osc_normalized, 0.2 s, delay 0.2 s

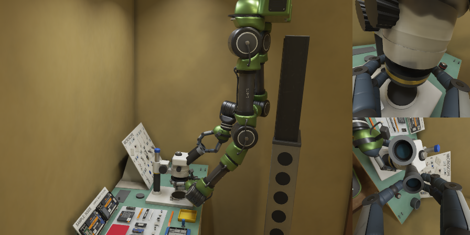R 270 27 1059, 75 11 -65, 66 -8 74, 31, tips 0 -22 143, 12 27 146, -12 26 146. L 363 76 884, 77 -62 -16, -61 -79 10, 71, tips 0 45 145, 12 -54 147, -12 -33 146. Base. Camera -105 1579 1591, 31 -92 -23, -95 -32 3

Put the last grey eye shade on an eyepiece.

[-0.007, -0.002, 0.011, 0.000, 0.000, 0.000, 0.38, 0.000, -0.016, 0.001, 0.000, 0.019, 0.000, 0.000, 0.019, 0.000, 0.003, 0.001, -0.001, 0.000, 0.000, 0.000, 0.11, 0.000, 0.000, 0.000, 0.000, 0.007, 0.000, 0.000, 0.000, 0.000, 0.002, 0.001, 0.000]
